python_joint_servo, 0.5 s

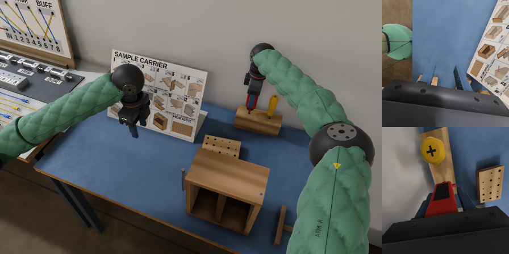R joints 89 9 -109 43 104 -76 -62, 1054 -58 154, 0 1 -100, -100 -8 0, 56. L joints 49 45 -44 117 69 -114 145, 692 249 230, 0 0 -100, 100 0 0, 44. Torso joints 752. Base. Camera 213 -130 931, 60 24 -76, 37 -93 0
right.servo_j([1.555, 0.157, -1.898, 0.745, 1.811, -1.324, -1.086])
right.gripper.move(0.056)
left.servo_j([0.849, 0.786, -0.765, 2.035, 1.200, -1.985, 2.532])
left.gripper.move(0.044)
torso.move(0.752)
base.move(0.000, 0.000, 0.000)

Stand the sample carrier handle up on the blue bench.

right.servo_j([1.666, 0.212, -1.888, 0.871, 1.839, -1.394, -1.026])
left.servo_j([0.852, 0.785, -0.764, 2.036, 1.202, -1.988, 2.533])
torso.move(0.750)
